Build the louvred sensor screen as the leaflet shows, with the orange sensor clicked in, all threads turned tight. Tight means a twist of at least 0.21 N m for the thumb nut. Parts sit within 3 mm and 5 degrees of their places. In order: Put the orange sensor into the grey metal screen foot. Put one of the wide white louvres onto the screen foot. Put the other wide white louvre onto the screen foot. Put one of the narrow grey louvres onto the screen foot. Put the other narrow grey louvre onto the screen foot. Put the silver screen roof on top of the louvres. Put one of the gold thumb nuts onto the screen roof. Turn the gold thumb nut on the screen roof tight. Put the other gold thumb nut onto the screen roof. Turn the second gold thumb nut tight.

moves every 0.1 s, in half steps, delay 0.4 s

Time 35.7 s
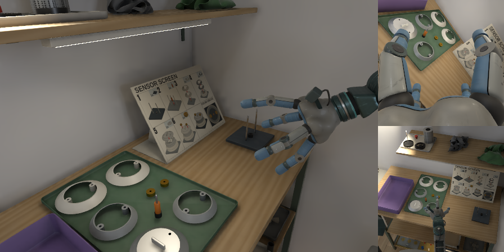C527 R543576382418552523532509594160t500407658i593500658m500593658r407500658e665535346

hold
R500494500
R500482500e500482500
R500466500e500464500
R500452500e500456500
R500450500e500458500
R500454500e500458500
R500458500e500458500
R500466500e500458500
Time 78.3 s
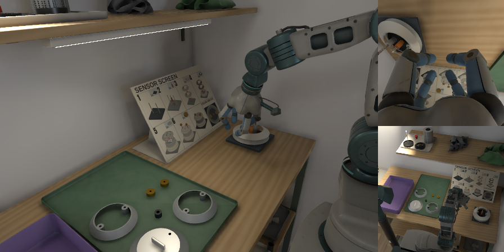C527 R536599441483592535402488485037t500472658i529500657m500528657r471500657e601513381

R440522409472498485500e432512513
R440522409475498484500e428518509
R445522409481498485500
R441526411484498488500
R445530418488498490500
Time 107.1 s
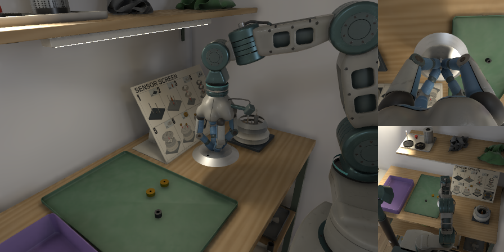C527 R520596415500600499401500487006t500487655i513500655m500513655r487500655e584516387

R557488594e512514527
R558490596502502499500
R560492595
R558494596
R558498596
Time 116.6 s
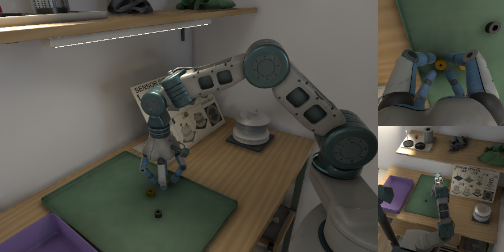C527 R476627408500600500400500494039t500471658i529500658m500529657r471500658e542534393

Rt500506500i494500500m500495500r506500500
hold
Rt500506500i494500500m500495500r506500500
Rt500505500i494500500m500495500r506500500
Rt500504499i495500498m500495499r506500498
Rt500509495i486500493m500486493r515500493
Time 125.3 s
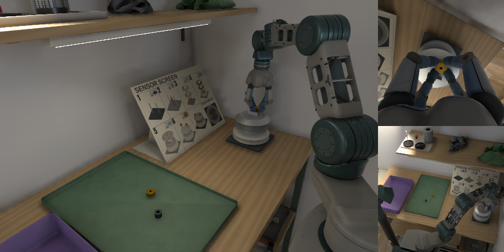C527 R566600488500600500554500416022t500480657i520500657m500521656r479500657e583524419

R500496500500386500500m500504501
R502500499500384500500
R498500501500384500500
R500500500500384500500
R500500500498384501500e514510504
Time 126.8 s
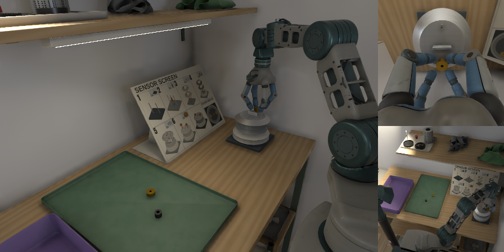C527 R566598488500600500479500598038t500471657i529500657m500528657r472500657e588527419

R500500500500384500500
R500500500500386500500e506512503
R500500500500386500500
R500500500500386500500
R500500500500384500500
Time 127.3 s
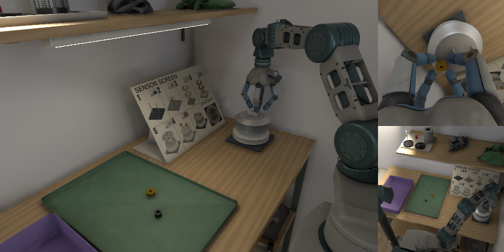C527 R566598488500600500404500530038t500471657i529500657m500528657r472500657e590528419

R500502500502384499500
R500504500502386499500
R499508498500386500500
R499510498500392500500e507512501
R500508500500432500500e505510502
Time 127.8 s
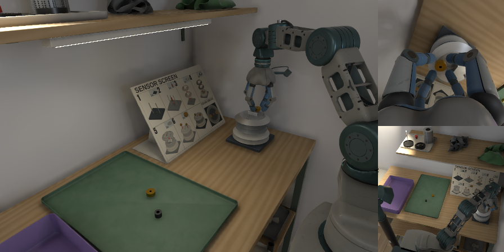C527 R566598488500600499428499431038t500471657i529500657m500528657r472500657e591531420

R500502500500476500500
R498500501500496500500
hold
hold
R500500500500504500500t500505500i496500500m500495500r504500500
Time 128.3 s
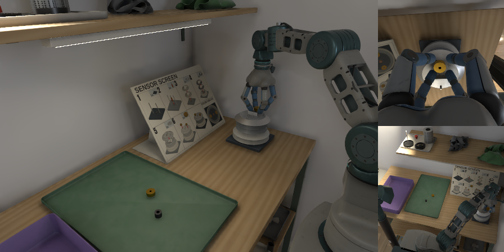C527 R567600487500600500513500401038t500471657i529500657m500528657r472500657e592532420

R500500500500506500500
R500500500500510500500t500505500i496500500m500495500r504500500
R500500500500520500500t500505500i496500500m500495500r504500500
R500500500500540500500t500505500i496500500r504500500
R500500500500560500500t500499500i496500500r504500500
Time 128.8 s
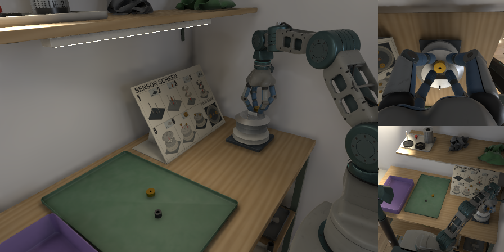C527 R566600488500600500512500401036t500472657i528500657m500527657r473500657e592532420

R502500499500586500500t500510495i486500493m500485492r515500493
R502500499500606500500t500520489i473500484m500471482r529500483
R502500499500614500500t500522487i471500481m500469479r532500479e501498497
R502498499500616500500t500520489i473500483m500471481r530500481
R502496499500618500500t500520489m500470481r530500481
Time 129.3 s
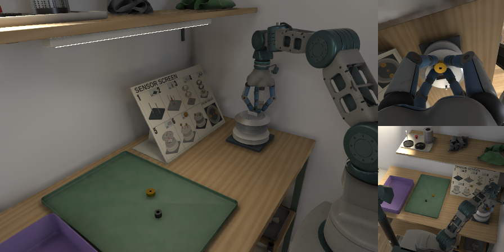C527 R566600488500600500476500403025t500477658i521500657m500521658r477500658e592531420

R502496499499618498500t500521488i471500481m500468478r533500478
R503496501499618498500t500522488
R504496500500618500500e500498500
R504496500500618500500
R504496500500618500500
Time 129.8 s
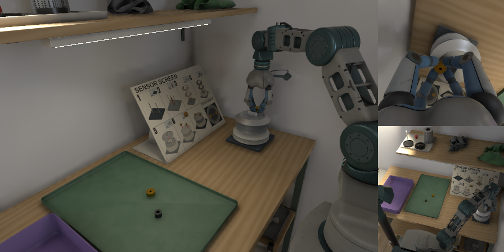C527 R566601488500600500407500463021t500480656i519500656m500519656r479500657e591530420

R504496498500618500500
R505496497500618500500
R505496497500616500500
R505496497500618500500e500496500
R505496497500618500500
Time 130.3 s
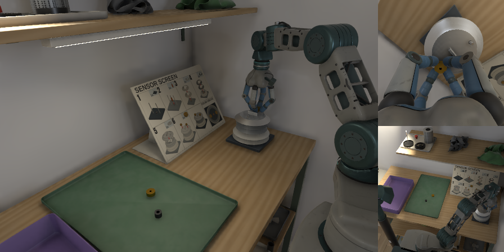C527 R566601488500600500424500564020t500480656i519500656m500519656r479500657e590529420

R505496497498618501500
R504496495498618501500
R504496495500616500500
R504496495500616500500
R504496495500618500500e496496497
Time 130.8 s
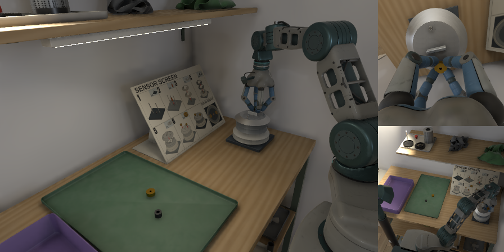C527 R566601488500600501521499598020t500480656i519500656m500519656r479500656e588527419

R504496495500618500500
R503496496500618500500
R503496496498618501500
R503496496500616500500
R503496496500616500500e494496497
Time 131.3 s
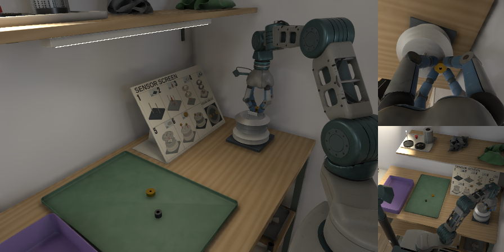C527 R566601488500600500598500518020t500479656i519500656m500519656r480500656e586525419

R501496497500610500500
R501496497500570500500
R501496497499526498500
hold
hold
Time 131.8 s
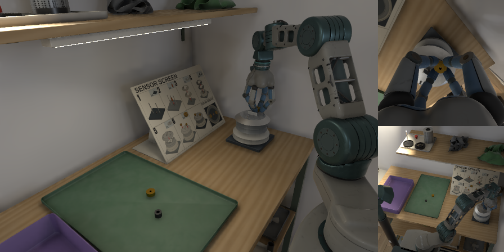C527 R566601488500600500570500429020t500479656i519500656m500519656r479500656e584524418

R501494497500494500500t500517491i477500487m500475485r526500484
R501492497500484500500t500506498i492500497m500491496r509500496
R501488497500458500500t500499500i501500500m500501500r499500500
R501486497500430500500t500497500i503500500m500503500r497500500
R501486497500404500500t500496499i504500499m500505499r496500499
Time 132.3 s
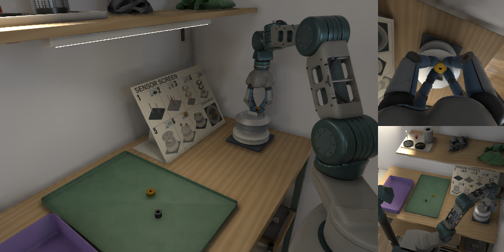C527 R566601488500600500545500410020t500479656i519500656m500519656r479500656e583524418

R500492500500388500500e516504500
R500496500500384500500r498500500e517506502
R502498499498384501500i503500501m500503501r498500501
R498500501498382501500t500498501i503500501m500503501r498500501
R498502501501382502500i503500501m500503501r498500501
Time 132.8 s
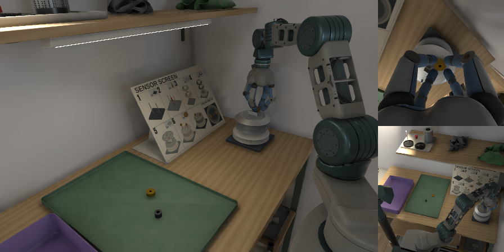C527 R566599487500600500581500441028t500475657i522500656m500522656r476500657e584524418

R500500500501384502500i503500501
R502498499500384500500m500502501
R500500500500384500500r499500500e509510504
R500502500500384500500
R502500499500384500500
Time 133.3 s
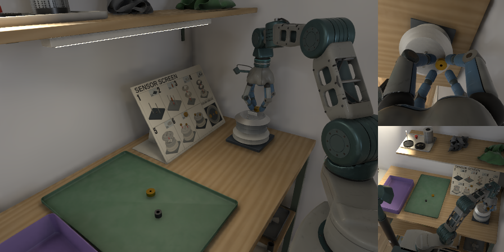C527 R566598488500600500590500543035t500472657i526500656m500527657r473500657e587525419

R497498499500384500500
R498500501500384500500
R501500502500384500500e509510504
R500500500500382500500
R499500498500382500500
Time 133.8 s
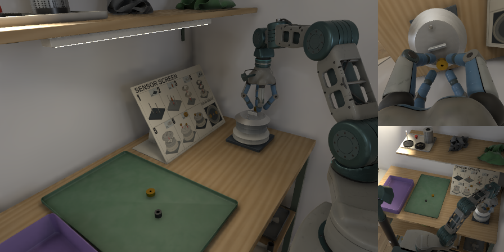C527 R567598487500600500505500600037t500472657i528500657m500528658r472500657e589527419

R499500498500384500500
R500500500500384500500
R500500500500384500500
R500500500502384499500
R500500500502384499500e504510500
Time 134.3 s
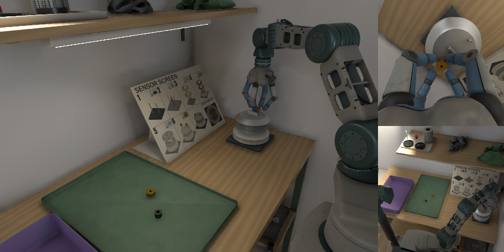C527 R566598488500600500414500551037t500472657i528500657m500528658r472500657e590529420

R500500500500384500500
R500504500500384500500
R500506500500382500500
R500508500500382500500
R500510500500392500500e504512500
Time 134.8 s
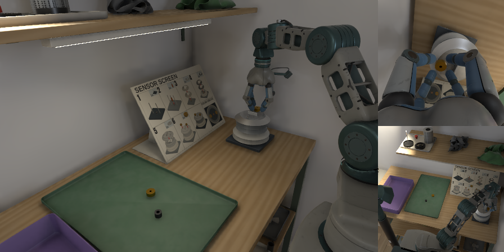C527 R566598488500600500420500440037t500472657i528500657m500528658r472500657e592531420

R500508500500432500500
R499502498500474500500
hold
hold
R500500500500504500500t500504500i496500500m500495500r505500500
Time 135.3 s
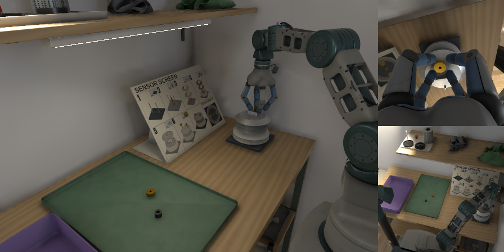C527 R566600488500600500502500400037t500472657i528500657m500528658r472500657e592532420

R500500500500506500500
R500500500500512500500t500504500i496500500m500495500r505500500
R500500500500520500500t500504500i496500500m500495500r505500500
R500500500500538500500t500504500i496500500m500496500r504500500
R502500499500560500500t500504498i495500498m500494497r506500497
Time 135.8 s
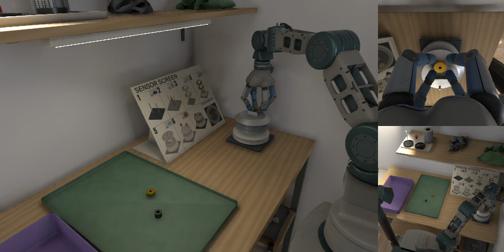C527 R566600487500600500512500401033t500474657i527500657m500526658r474500657e592533420

R502500499500586500500t500511494i483500491m500482490r518500490
R502500499500606500500t500519489i473500483m500472482r529500482
R502498499500616500500t500522488i470500481m500469480r533500479e501496497
R502496499500618500500t500524485i466500476m500465475r537500474
R504496498500618500500t500525485i464500475m500463473r539500472
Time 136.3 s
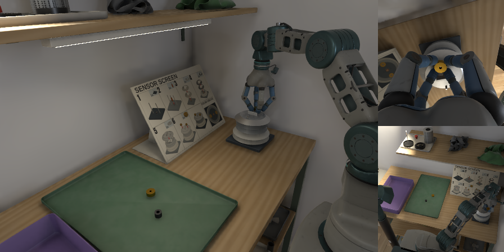C527 R566601488500600500476500403024t500478657i521500657m500520657r478500657e592532420

R504496498500618500500t500525484i464500474m500462472r539500471
R504496498499616498500t500526484i463500473m500461471r540500470e496498500
R504496498499616498500
R504496498500618500500
R504496498500618500500
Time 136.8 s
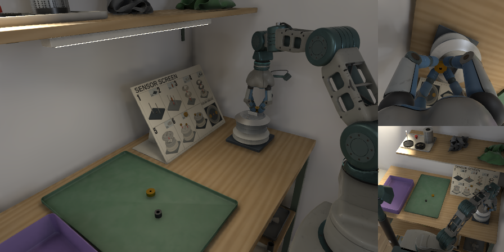C527 R566601488500600500407500463020t500480656i519500655m500519656r480500656e591530420

R505496497498618501500
R505496497498618501500e500496500
R505496497500618500500
R505496497500616500500
R504496495500618500500
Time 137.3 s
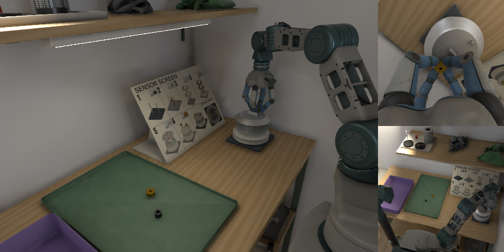C527 R566601488500600500423500564020t500480655i519500655m500519656r480500656e590529420

R504496495498618501500e499494498
R503496496498618501500
R504496495498616501500
R503496496500616500500
R503496496499618498500e496498497
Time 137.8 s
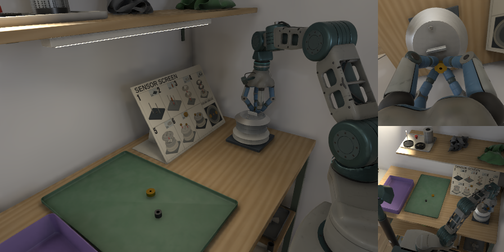C527 R566601488500600501531499595020t500480655i519500656m500519656r480500656e588527419

R503496496500618500500
R503496496500618500500
R503496496500618500500
R503496496500616500500
R503494496500616500500
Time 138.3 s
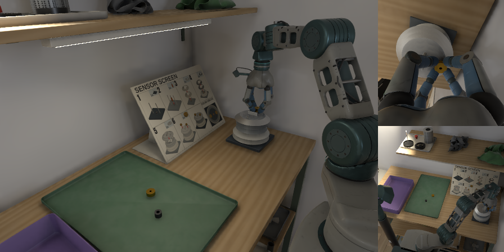C527 R566601488500600500598500518020t500480656i519500656m500519656r480500656e587526419

R501494497500610500500
R501496497500570500500
R502494499500526500500
hold
hold
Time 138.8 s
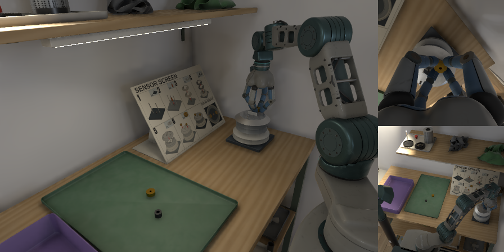C527 R566601488500600500570500429020t500480656i519500656m500519656r480500656e584524419

R502492499502494499500t500520489i471500481m499469480r532500479
R502490499502484499500t500507497i489500495m500489495r512500495
R502488499500458500500t500499500i501500500m500501500r499500500e512502498
R502484499501430502500t500497500i503500500m500503500r497500500
R501484497501406502500t500497499i503500499m500503499r497500499
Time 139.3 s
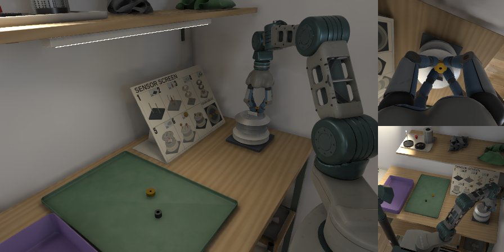C527 R566601488500600499545499411020t500480656i519500656m500519656r480500656e583524419

R499492498500390500500
R500498500500384500500t500499500i502500500m500503500r498500500
R500500500500384500500t500498501i503500501m500504501r497500501
R502500499500384500500t500497502i504500502m500505502r497500501e513510502
R497500499500382500500m500504501
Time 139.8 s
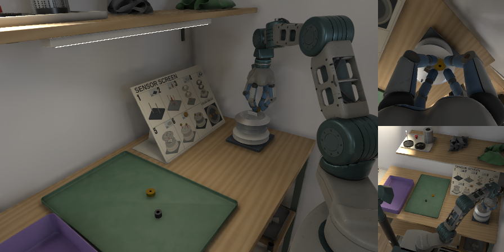C527 R566598487500600500587500450027t500476656i523500656m500522656r476500657e585524418

R500500500500384500500t500498501i503500501r498500500
R500500500500384500500
R500500500500384500500
R500500500500384500500
R500500500500384500500e510510506
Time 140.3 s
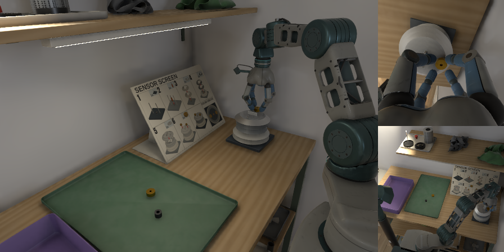C527 R566598488500600500585500553036t500472657i527500657m500527657r473500657e588526419

R500500500499382498500
R500500500500382500500
R497500499500384500500
R500500500500384500500
R500500500500384500500e506510503
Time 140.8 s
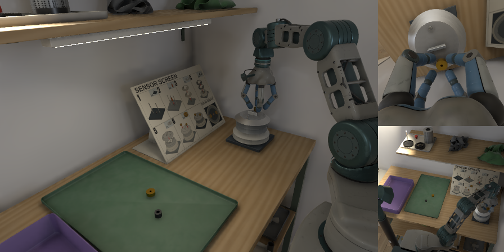C527 R566598488500600500505500600037t500472657i528500657m500528657r472500657e589527419

R500500500500384500500
R502500499500384500500
R500500500500384500500
R498500501500384500500
R500500500500384500500
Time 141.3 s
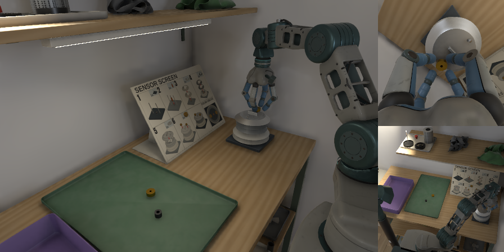C527 R566598488500600500414500551037t500472657i528500657m500528657r472500657e590529420

R500500500502384499500e504510498
R499504498502384499500
R499508498500382500500
R500510500500382500500
R500508500500392500500e504510503
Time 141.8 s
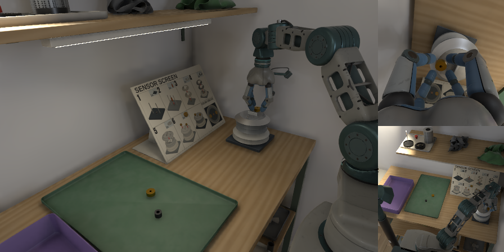C527 R566598488500600499414500449037t500472657i528500657m500528657r472500657e591530420

R500504500500432500500
R500502500500474500500
hold
hold
R502500499500504500500t500505500i495500500m500496500r504500500
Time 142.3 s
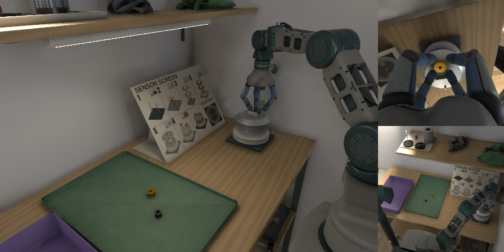C527 R566600488500600500502500400037t500472657i528500657m500528657r472500657e592532420

R500502500500506500500
R500500500500512500500t500505500i495500500m500496500r504500500
R500500500500520500500t500505500i495500500m500496500r504500500
R500500500500538500500t500501500m500496500r504500500
R502500499500560500500t500502499i499500500m500499500r501500500
